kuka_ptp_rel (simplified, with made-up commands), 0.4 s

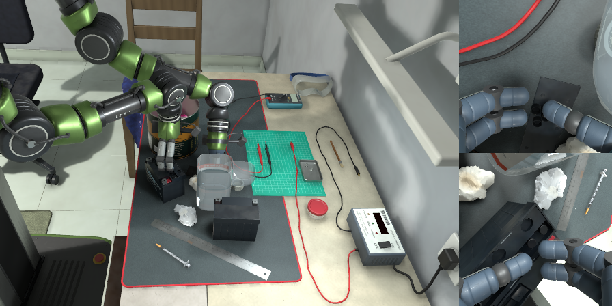R joints -43 16 72 7 -81 134, 439 55 89, -1 -50 -87, -3 -87 50, 6, tips 0 -12 129, 12 11 131, -12 12 130. L joints 0 22 49 42 -75 77, 571 150 5, 0 0 -100, 1 -100 0, 13, tips 0 15 130, 12 -14 131, -12 -15 131. Torso joints 724. Base. Camera 555 -709 862, 5 74 -67, 100 0 7

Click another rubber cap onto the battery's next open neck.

R: PTP_REL {A1 -0.23, A2 -0.31, A3 3.32, A4 -0.08, A5 -2.95, A6 0.58}
R: GRIP(25.0)
R: SET_thumb({thumb_x 0.0, thumb_y -2.1, thumb_z -0.6})
L: PTP_REL {A1 -0.03, A2 -0.22, A3 0.24, A4 0.00, A5 0.01, A6 0.03}
L: GRIP(0.3)
L: SET_thumb({thumb_x 0.0, thumb_y -5.3, thumb_z 0.0})
L: SET_index({index_x 0.0, index_y 5.0, index_z 0.1})
L: SET_middle({middle_x 0.0, middle_y 4.2, middle_z 0.1})
